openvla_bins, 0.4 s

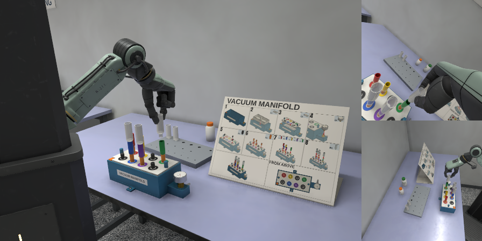R -70 -12 1019, 10 93 35, 52 -35 78, 8, tips 20 37 148, 22 75 150, 8 54 76, -13 51 67. Base. Camera 545, -6 -95 -31

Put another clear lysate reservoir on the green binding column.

129 133 129 128 128 127 0 128 128 128 128 128 128 128 128 128 128 128 128 128 128 128
